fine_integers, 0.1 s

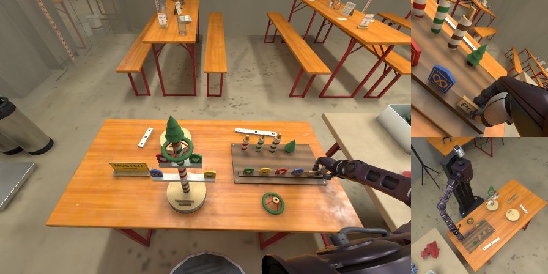R 363 -566 46, 0 0 -100, 97 -25 0, 1, tips 12 32 105, 21 45 106, 5 46 105, -8 34 50, -18 33 45. Base. Head -13 50. Camera 125 -22 701, 63 -15 -76, -23 -97 0
36312,-56648,4600,-24870,-19193,-10,96,1233,3187,10478,2087,4473,10634,547,4614,10485,-817,3352,5019,-1769,3261,4538,0,0,0,-2337,8663

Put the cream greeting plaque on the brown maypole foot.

36223,-56640,5111,-24856,-19208,5,0,1431,4900,9849,1776,3430,10245,483,3967,10125,-820,3355,4855,-1747,3309,4421,0,1,0,-2337,8663
